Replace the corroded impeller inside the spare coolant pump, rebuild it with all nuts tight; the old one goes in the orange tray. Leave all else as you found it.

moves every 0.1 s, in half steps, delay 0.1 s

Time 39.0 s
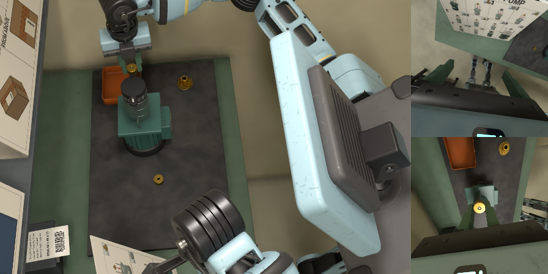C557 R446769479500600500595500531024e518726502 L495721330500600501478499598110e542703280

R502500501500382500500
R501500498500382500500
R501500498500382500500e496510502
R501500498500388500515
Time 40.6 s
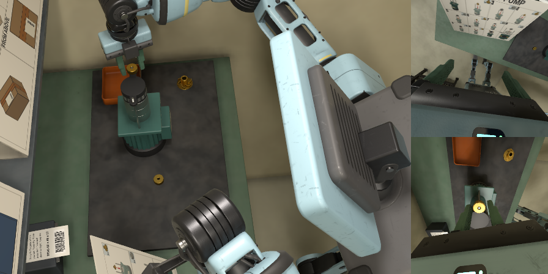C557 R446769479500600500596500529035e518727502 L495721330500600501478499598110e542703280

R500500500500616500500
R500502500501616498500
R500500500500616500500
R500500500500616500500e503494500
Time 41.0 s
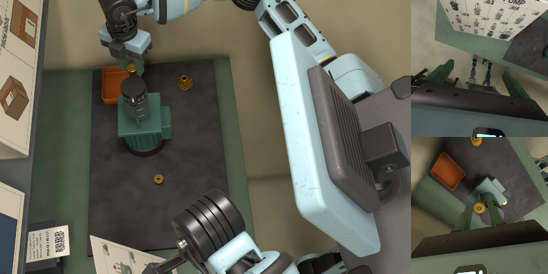C557 R446769479500600500577500437035e519724502 L495721330500600501478499598110e542703280

R500500500500618500500
R500500500501610498500
R501498498503568500500
R500500500502524501500
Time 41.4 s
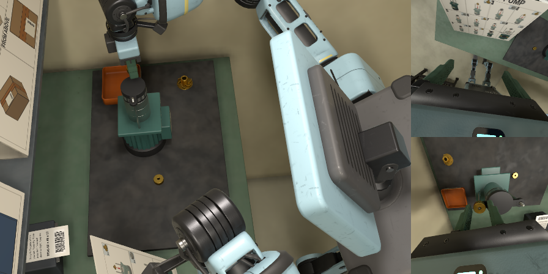C557 R446769479501600500518500402035e519723501 L495721330500600501478499598110e542703280

hold
hold
hold
hold
R498498499
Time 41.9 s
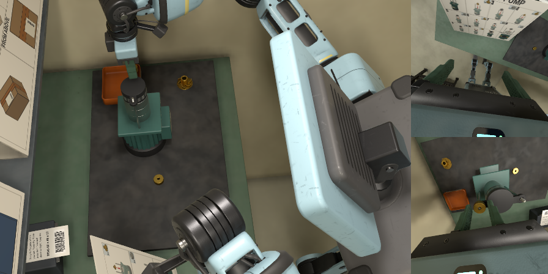C557 R446769479500600500514500401035e519723501 L495721330500600501478499598110e542703280

R497498500500500500480
hold
hold
hold
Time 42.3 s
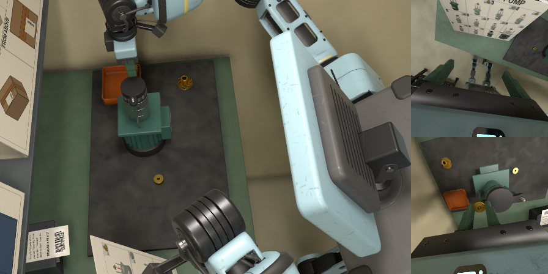C557 R446769479500600500514500401025e519722501 L495721330500600501478499598110e542703280

R502500501500492500500
R502500501500452500500
R500500500500408500500e497514505
R500500500500388500500
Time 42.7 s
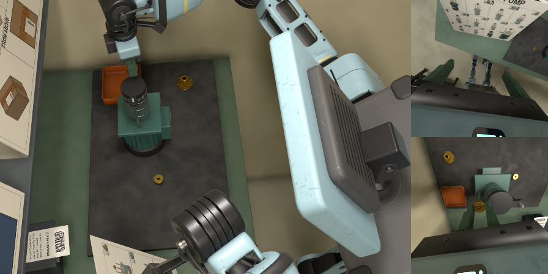C557 R446769479500600500538500407025e519723501 L495721330500600501478499598110e542703280

R502500501498384499500
R502500501498382499500
R500500503498384499500
R499500502498384499500e495516504
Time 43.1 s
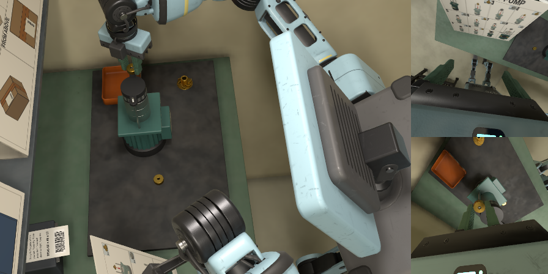C557 R446769479500600500595500469025e519725502 L495721330500600501478499598110e542703280

R499500502498384499500
R499500502500382500500
R499500502500384500500
R499500502500384500500
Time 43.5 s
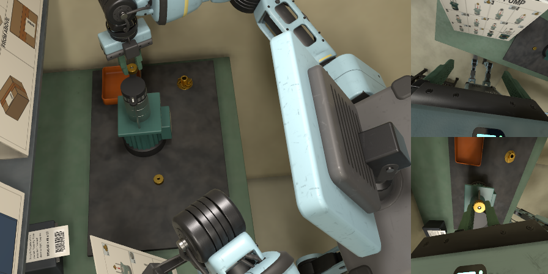C557 R446769479500600500585500553025e518727502 L495721330500600501478499598110e542703280

R499500502500384500500
R499500502500384500500e496510502
R499500502498392499514
R499500502498432499510
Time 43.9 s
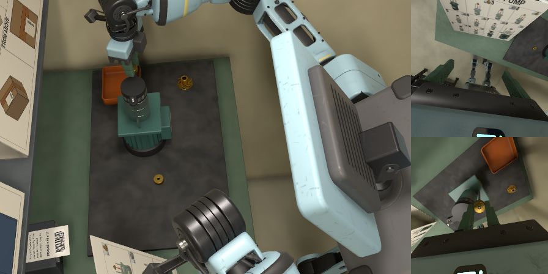C557 R446769479500600500515500599025e518729503 L495721330500600501478499598110e542703280

R499500502499476502500
hold
R500498500500508500500
R498498499500548500500
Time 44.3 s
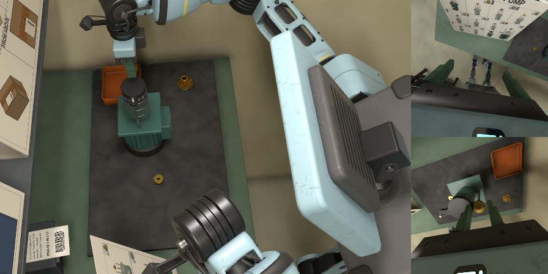C557 R446769479500600500495500600035e518729503 L495721330500600501478499598110e542703280

R498500499500592500500
R501500498501612498500e501498498
R501500498501614498500
R500500500500616500500
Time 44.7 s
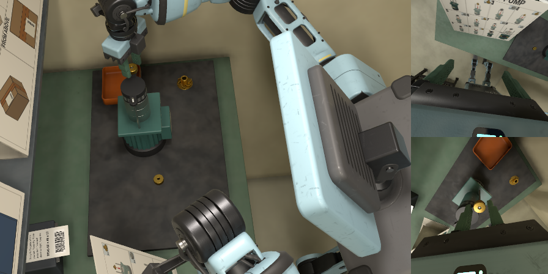C557 R446769479501600500566500575035e517728502 L495721330500600501478499598110e542703280

R499500502500616500500
R500500500500614500500
R500500500502614501500e503494500
R500500500500614500500
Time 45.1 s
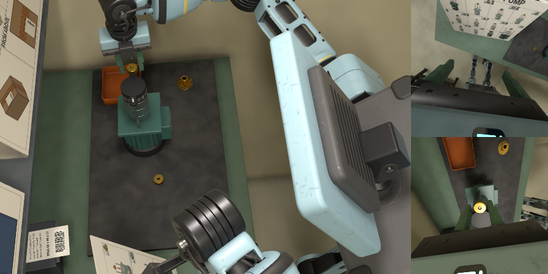C557 R446769479500600500600500498035e518726502 L495721330500600501478499598110e542703280

R500502500500616500500
R500500500501616498500e501496498
R500498500501614498500
R500500500500614500500
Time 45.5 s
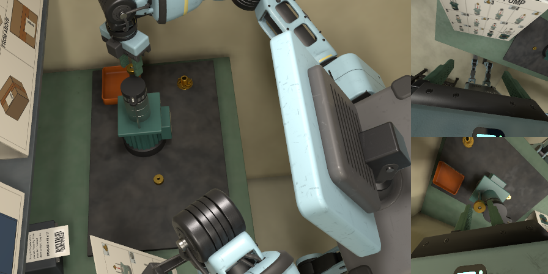C557 R446769479500600500571500430035e518725502 L495721330500600501478499598110e542703280

R500500500502616501500
R500500500500614500500
R500500500500616500500e502492497
R500500500501614498500
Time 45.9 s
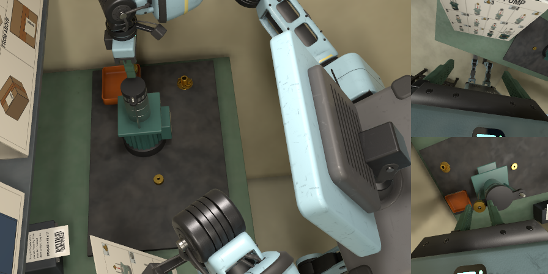C557 R446769479500600500481500402035e519722501 L495721330500600501478499598110e542703280

R500500500501614498500
R500498500502616501500
R500500500502614501500e502490497
R501500498500614500500
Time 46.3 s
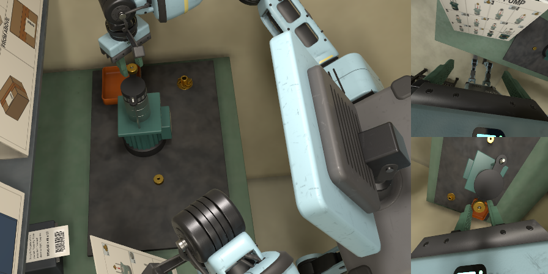C557 R446768479500600500413500450035e520719499 L495721330500600501478499598110e542703280

R500502500500614500500
R500500500501616498500
R500500500501616498500e501488491
R500500500500616500500
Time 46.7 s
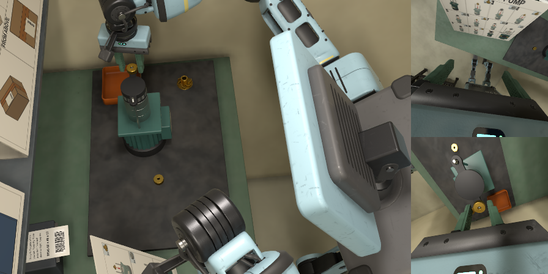C557 R446769479500600500403500523035e520716498 L495721330500600501478499598110e542703280

R500500500500606500481
R500498500500566500500
R500500500
R500500500500504500500
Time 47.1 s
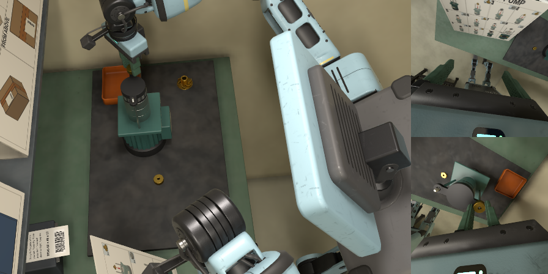C557 R446769479500600500434500575025e521713496 L495721330500600501478499598110e542703280

R500500500500492500500
R500500500500452500500
R500500500500408500500
R500500500500390500500
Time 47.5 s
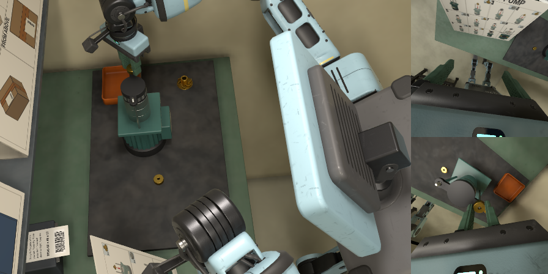C557 R446769479500600500412500548025e520715497 L495721330500600501478499598110e542703280

R500500500500386500500e496522512
R500500500498386499500
R500500500498386499500
R500500500497384500500
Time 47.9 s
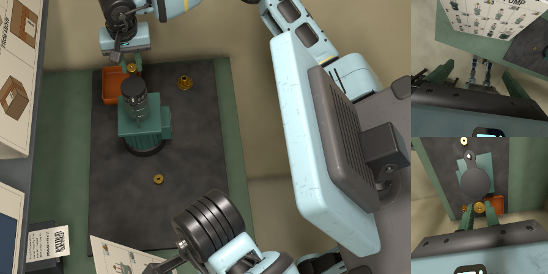C557 R446769479500600500406500465025e520718499 L495721330500600501478499598110e542703280

R499500502499384502500
R499500502500384500500e496520509
R499500502499384502500
R499500502499386502500
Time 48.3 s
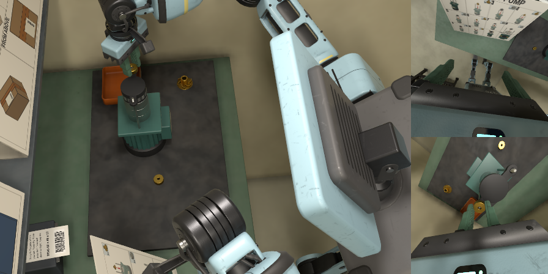C557 R446769479500600500457500410025e519721500 L495721330500600501478499598110e542703280

R500500500499386502500
R500500500497384500500
R500500500498386499500
R500500500498384499500e497514505
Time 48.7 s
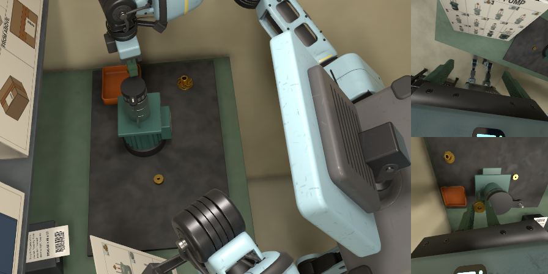C557 R446769479500600500539500408025e519723501 L495721330500600501478499598110e542703280

R500500500498384499500
R500500500498384499500
R500500500498386499500
R500500500498384499500
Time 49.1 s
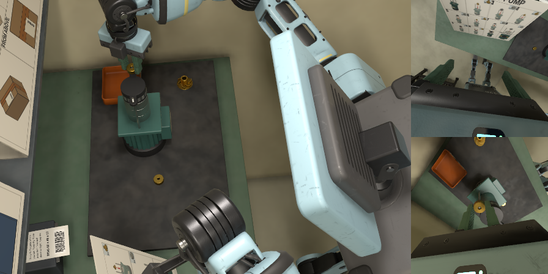C557 R446769479500600501596500471025e518725502 L495721330500600501478499598110e542703280

R500500500498386499500e496512502
R500500500498384499500
R500500500498384499500
R500500500498384499500
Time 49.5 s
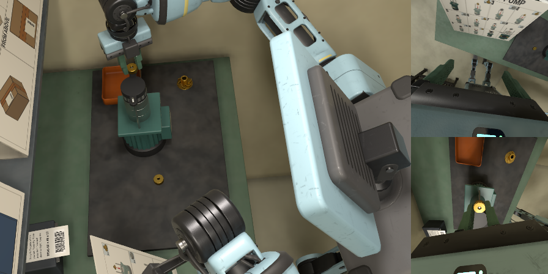C557 R446769479500600500578500562025e518727502 L495721330500600501478499598110e542703280

R500500500500384500500e496510502
R500500500500386500500
R500500500500394500514
R500500500500432500510
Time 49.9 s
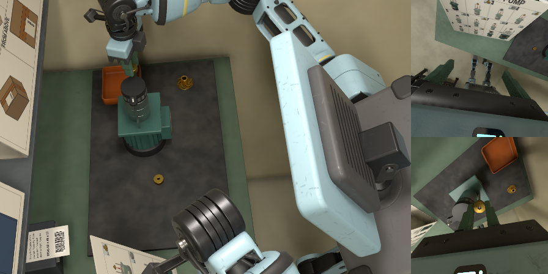C557 R446769479500600500505500600035e517729503 L495721330500600501478499598110e542703280

R500500500500476500500
hold
hold
hold
R500500500500548500500
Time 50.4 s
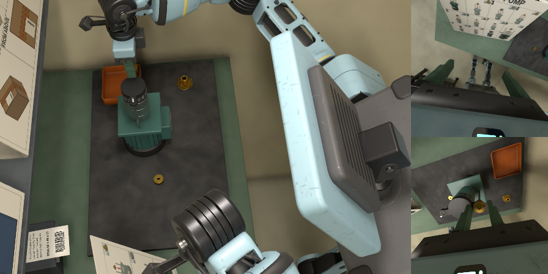C557 R446769479500600500494500600035e517729503 L495721330500600501478499598110e542703280

R500500500500596500500e500500500
R500498500500614500500
R500500500500616500500
R500500500500616500500
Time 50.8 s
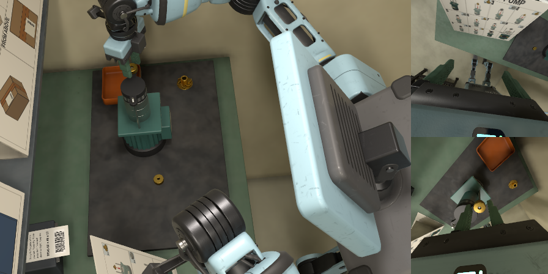C557 R446768479500600500558500582035e518728502 L495721330500600501478499598110e542703280

R500500500500616500500
R500500500500616500500e501494498
R500500500500614500500
R500500500500616500500
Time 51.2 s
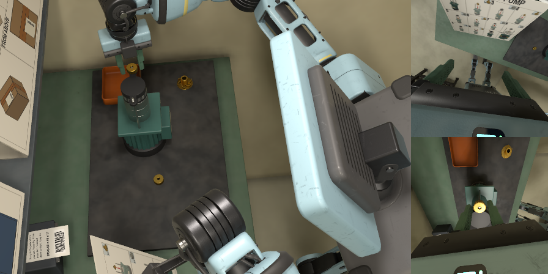C557 R446769479500600500600500509035e518726502 L495721330500600501478499598110e542703280

R500498500501616498500e501496498
R500500500501616498500
R500502500502614501500
R500500500502614501500
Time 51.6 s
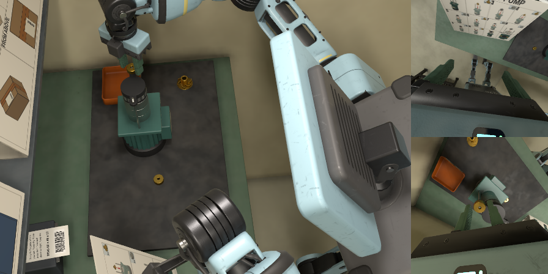C557 R446768479500600500578499438035e518725502 L495721330500600501478499598110e542703280

R500498500500614500500
R500500500500616500500e501490496
R500500500500616500500
R500500500501614498500
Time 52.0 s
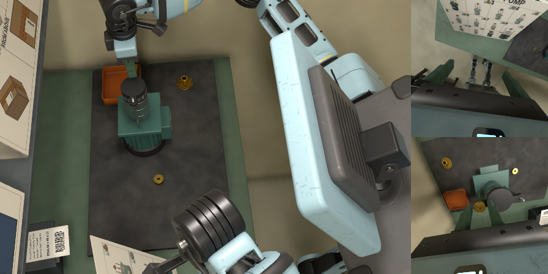C557 R446769479500600500493500400035e519722501 L495721330500600501478499598110e542703280

R500500500501616498500e503490495
R500500500502616501500
R500500500500614500500
R500500500500614500500e502488494
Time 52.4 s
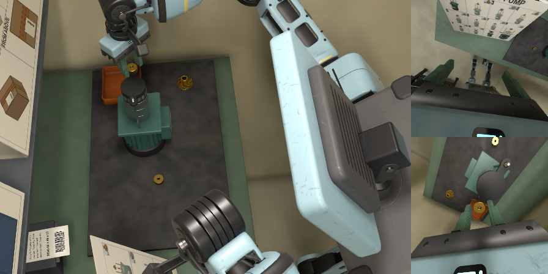C557 R446769479500600500426500433035e520720500 L495721330500600501478499598110e542703280

R500500500501614498500
R500500500501614498500
R500500500500606500481
R500500500500568500500e502494497
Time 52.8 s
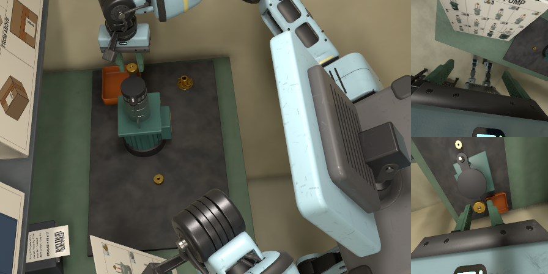C557 R446768479501600500402501522035e520715497 L495721330500600501478499598110e542703280

R500500500500524500500
hold
R500500500
hold
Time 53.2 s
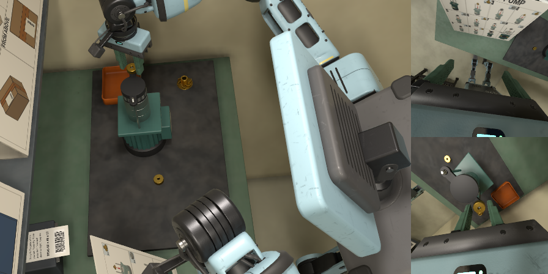C557 R446769479500600500409500541035e520716497 L495721330500600501478499598110e542703280

hold
hold
R500500500500492500500
R500500500500452500500
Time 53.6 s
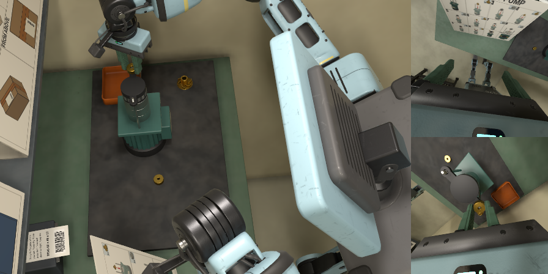C557 R446769479500600500409500540025e520716497 L495721330500600501478499598110e542703280

R500500500500408500500
R500500500500388500500
R500498500499386502500e499518512
R500498500499386502500
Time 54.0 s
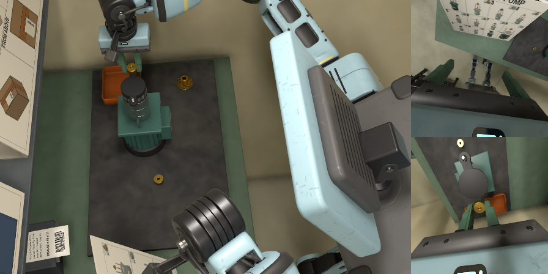C557 R446769479501600500401501485025e520717498 L495721330500600501478499598110e542703280

R500498500499386502500
R500498500499384502500
R500498500499386502500e499516509
R500498500497384500500
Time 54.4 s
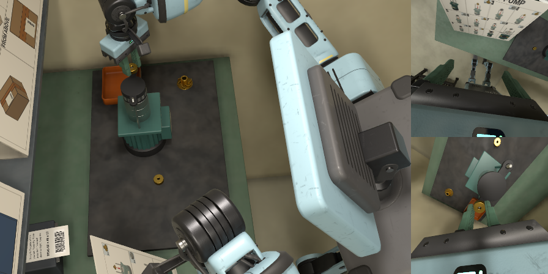C557 R446768479500600501456501410025e519721500 L495721330500600501478499598110e542703280

R500498500498386499500
R500498500499384502500
R500498500497384500500e497518508
R500498500498384499500
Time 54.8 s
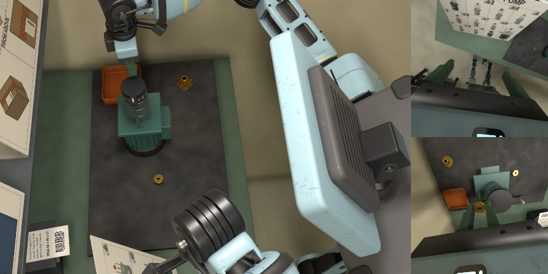C557 R446768479500600500539500408025e519724501 L495721330500600501478499598110e542703280

R500498500500384500500
R500498500500386500500
R500498500498386499500
R500498500498384499500
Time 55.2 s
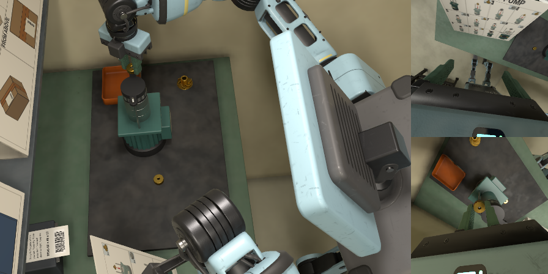C557 R446768479500600500596500471025e518726502 L495721330500600501478499598110e542703280

R500498500498384499500e498514503
R500498500498386499500
R500498500498384499500
R500498500500384500500
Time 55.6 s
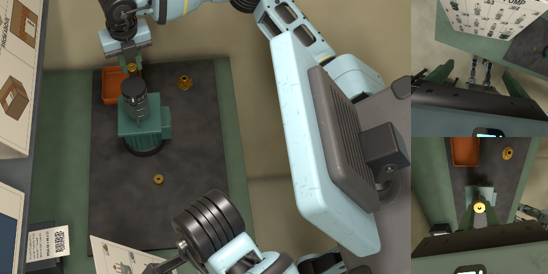C557 R446768479500600500584500554025e518728502 L495721330500600501478499598110e542703280

R499498502500386500500
R499498502500384500500
R500498500499392502500e499510504
R500496500499432502500
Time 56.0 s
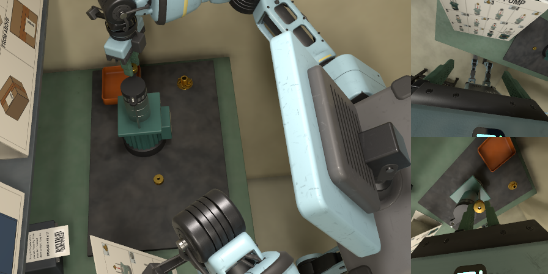C557 R446768479500600500514500599025e517729503 L495721330500600501478499598110e542703280

R500494500
R500494500
R500496500501500498500
hold
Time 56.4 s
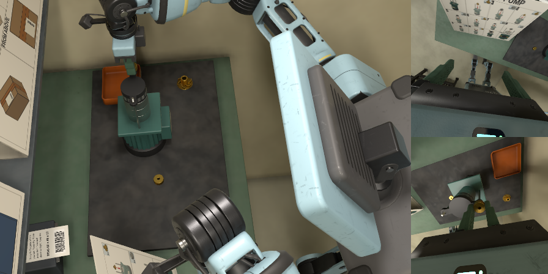C557 R446767479500600500495500600025e517729503 L495721330500600501478499598110e542703280

hold
R500486500500502500500
R500468493500508500500
R502454467500520500500
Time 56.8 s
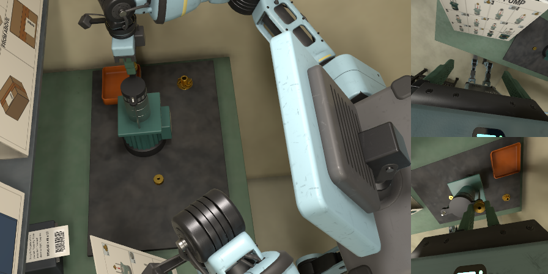C557 R446765479500600500496500600025e517727502 L495721330500600501478499598110e542703280

R504448436500534500500
R505462403500544500500
R507486380500550500500e476472458
R509520377500552500500e472484460
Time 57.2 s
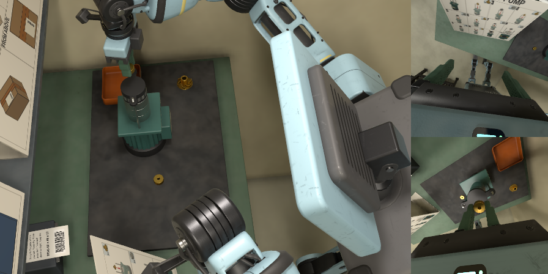C557 R447756463500600500523500597025e513720494 L495721330500600501478499598110e542703280

R508546381498554499500e472490463
R508572395498554499500
R506594409500556500500
R505612427499554502500
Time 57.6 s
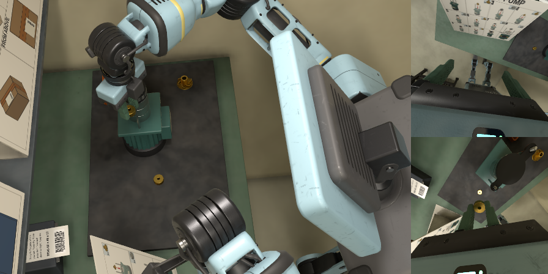C557 R448768438501600501560499580025e506719485 L495721330500600501478499598110e542703280

R504620442497554500500
R506628457498554499500e468534480
R502630470500554500500e468538480
R502634480499554502500e469540481
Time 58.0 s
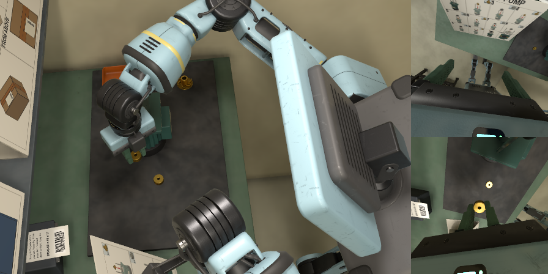C557 R449794426501600500586499550025e499725480 L495721330500600501478499598110e542703280

R502628487499552502500e471540479
R502618494500548500500e473546483
R501602498500540500500e477556494
R500572500499526502500e486546500
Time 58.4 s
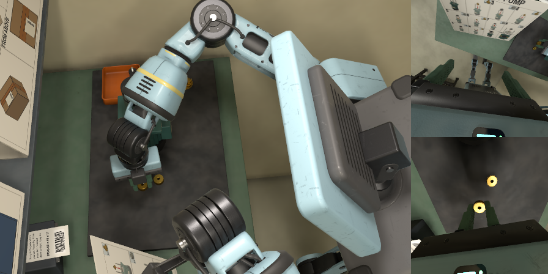C557 R449818424501600500598499519025e495732477 L495721330500600501478499598110e542703280

R499542502499512502500e493526500
R502518501
R502506501
hold
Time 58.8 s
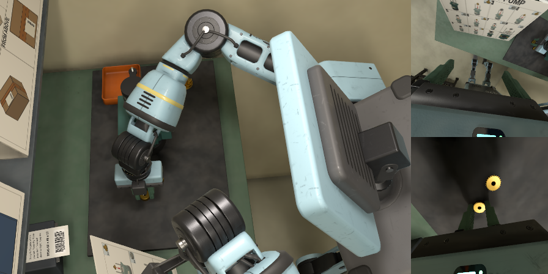C557 R449828424500600499600500507025e493738477 L495721330500600501478499598110e542703280

hold
R500504500501500498514
R500504500501500498511
hold
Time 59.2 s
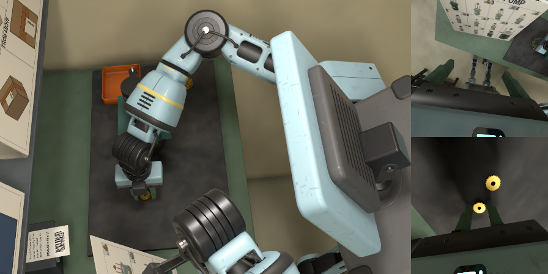C557 R449829424501600500600499507039e492738476 L495721330500600501478499598110e542703280

hold
R502488501
R500468500
R499438502
R498406503
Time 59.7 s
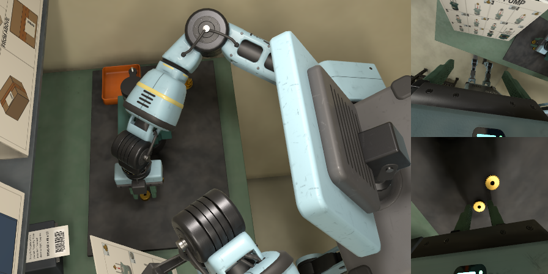C557 R449824424501600500600499507036e494735477 L495721330500600501478499598110e542703280

R499384509500500500540
R500376514500500500540e530458524
R497372525500500500533
R496374534
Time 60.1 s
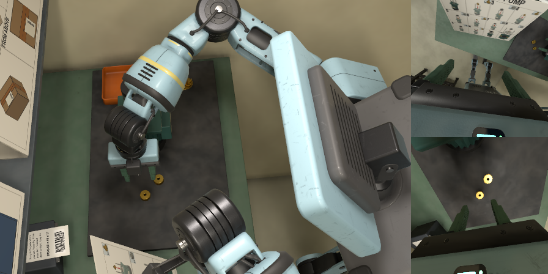C557 R449802426500600500600500507058e499727481 L495721330500600501478499598110e542703280

R496382547
R496388558
R494396574e534482529
R494412591e533492533
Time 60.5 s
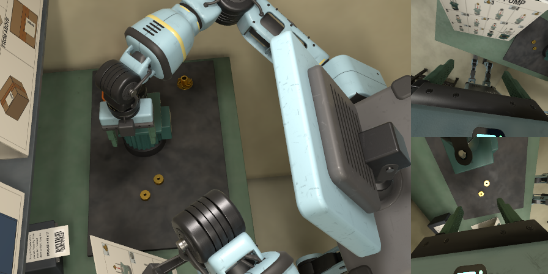C557 R448773437500600499600500507077e508719488 L495721330500600501478499598110e542703280

R492438607e532502538
R493466617e530514541
R494500601e524524539
R495530570
